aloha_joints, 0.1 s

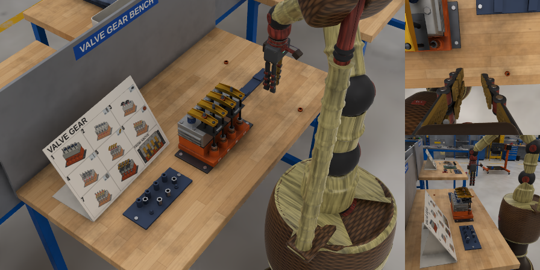R joints 30 0 30 104 1 46 -39, 446 -234 208, 1 1 -100, 16 -99 -1, 33. Torso joints 190. Base. Camera -424 941 1451, 50 -47 -72, -70 -71 -2
[0.521, -0.007, 0.517, 1.815, 0.014, 0.811, -0.688, 0.25, 0.190, 0.000, 0.000, 0.000]

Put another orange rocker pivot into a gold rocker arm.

[0.600, 0.057, 0.552, 1.790, 0.002, 0.735, -0.760, 0.25, 0.190, 0.000, 0.000, 0.000]
